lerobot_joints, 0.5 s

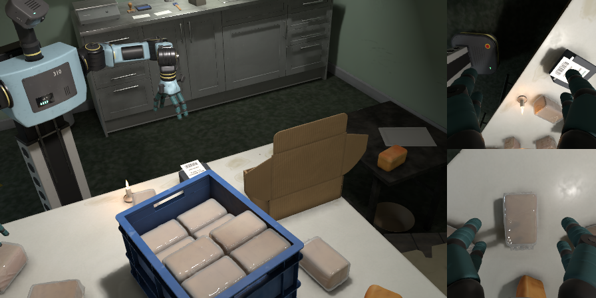R joints 85 75 -85 75 100 -95 -26, 450 -481 186, -10 20 -97, 90 43 0, 104, tips 18 -60 131, 19 60 131, -19 60 131, -19 -60 131. L joints 78 66 -65 106 93 -100 -136, 456 289 253, 1 -10 -99, 100 7 0, 112, tips 18 66 131, 19 -66 131, -19 -66 131, -19 66 131. Torso joints 724. Base. Camera 1602 -653 1064, -56 60 -57, 76 65 -6
{"right_j1.pos": 84.9, "right_j2.pos": 75.4, "right_j3.pos": -85.3, "right_j4.pos": 74.8, "right_j5.pos": 100.5, "right_j6.pos": -95.3, "right_j7.pos": -25.9, "right_grip.pos": 94, "right_thumb_x.pos": 18.5, "right_thumb_y.pos": -60.4, "right_thumb_z.pos": 130.9, "right_index_x.pos": 18.6, "right_index_y.pos": 60.3, "right_index_z.pos": 131.2, "right_middle_x.pos": -18.6, "right_middle_y.pos": 60.3, "right_middle_z.pos": 131.1, "right_ring_x.pos": -18.6, "right_ring_y.pos": -60.2, "right_ring_z.pos": 131.0, "left_j1.pos": 78.0, "left_j2.pos": 65.9, "left_j3.pos": -65.0, "left_j4.pos": 106.3, "left_j5.pos": 93.3, "left_j6.pos": -100.5, "left_j7.pos": -135.9, "left_grip.pos": 100, "left_thumb_x.pos": 18.4, "left_thumb_y.pos": 65.7, "left_thumb_z.pos": 131.2, "left_index_x.pos": 18.6, "left_index_y.pos": -65.9, "left_index_z.pos": 131.3, "left_middle_x.pos": -18.6, "left_middle_y.pos": -65.6, "left_middle_z.pos": 131.2, "left_ring_x.pos": -18.6, "left_ring_y.pos": 66.0, "left_ring_z.pos": 131.1, "t1.pos": 723.9, "forward.pos": 0.0, "left.pos": 0.0, "turn_left.pos": 0.0}

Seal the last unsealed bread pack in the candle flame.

{"right_j1.pos": 81.9, "right_j2.pos": 77.6, "right_j3.pos": -90.7, "right_j4.pos": 82.5, "right_j5.pos": 94.3, "right_j6.pos": -82.9, "right_j7.pos": -22.0, "right_grip.pos": 93, "right_thumb_x.pos": 18.5, "right_thumb_y.pos": -60.3, "right_thumb_z.pos": 131.0, "right_index_x.pos": 18.6, "right_index_y.pos": 60.2, "right_index_z.pos": 131.6, "right_middle_x.pos": -18.6, "right_middle_y.pos": 60.2, "right_middle_z.pos": 131.5, "right_ring_x.pos": -18.6, "right_ring_y.pos": -59.7, "right_ring_z.pos": 131.2, "left_j1.pos": 78.0, "left_j2.pos": 65.9, "left_j3.pos": -65.1, "left_j4.pos": 106.3, "left_j5.pos": 93.3, "left_j6.pos": -100.4, "left_j7.pos": -135.9, "left_grip.pos": 100, "left_thumb_x.pos": 18.4, "left_thumb_y.pos": 65.8, "left_thumb_z.pos": 131.2, "left_index_x.pos": 18.6, "left_index_y.pos": -65.9, "left_index_z.pos": 131.3, "left_middle_x.pos": -18.6, "left_middle_y.pos": -65.6, "left_middle_z.pos": 131.6, "left_ring_x.pos": -18.6, "left_ring_y.pos": 66.0, "left_ring_z.pos": 131.1, "t1.pos": 724.3, "forward.pos": -0.1, "left.pos": -0.1, "turn_left.pos": 0.0}
